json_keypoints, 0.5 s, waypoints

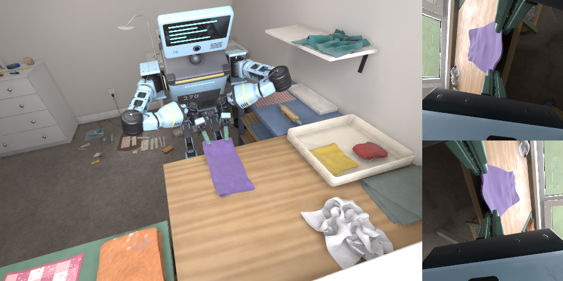R 469 -38 810, 82 19 -54, 55 0 83, 3. L 467 57 810, 82 -19 -54, -55 1 -83, 3. Base. Camera 1281 -173 1488, -77 14 -63, 25 97 -8
{"right": {"points": [370.9, -60.3, 875.6, 462.8, -37.7, 801.0, 475.4, -37.7, 820.0]}, "left": {"points": [369.3, 80.0, 875.1, 461.2, 56.9, 800.5, 473.6, 56.6, 819.4]}, "base": [0.0, 0.0, 0.000]}

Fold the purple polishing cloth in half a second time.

{"right": {"points": [361.6, -60.0, 972.9, 419.6, -37.5, 869.9, 436.2, -37.5, 881.1]}, "left": {"points": [355.7, 81.0, 967.8, 413.0, 58.3, 864.4, 429.6, 58.1, 875.6]}, "base": [0.5, 0.0, 0.000]}
